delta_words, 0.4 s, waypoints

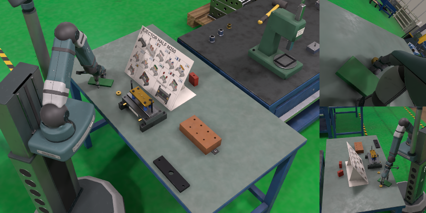R -351 1396 1538, 1 100 2, 20 -2 98, 70, tips 16 4 124, 24 89 126, 7 90 126. Base. Camera 1411, 0 72 69, 100 1 0

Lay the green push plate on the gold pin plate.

R left 1 cw 1 close 24t500513500i500489499m499487499 B500500500
